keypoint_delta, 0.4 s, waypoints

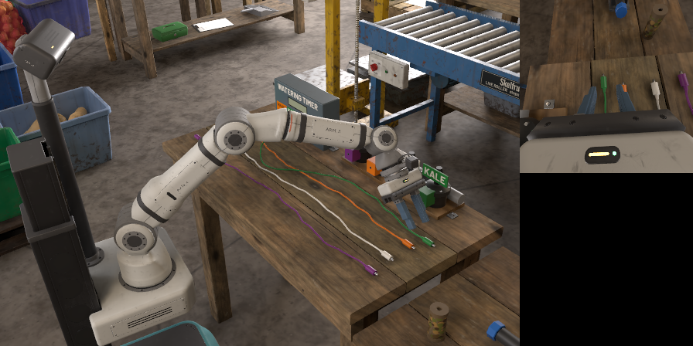R 332 938 1192, 35 77 -54, -84 0 -55, 36. Base. Camera 1834, -4 54 84, 100 7 0

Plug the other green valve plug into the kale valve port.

R521538479494500495507500504 B500500500
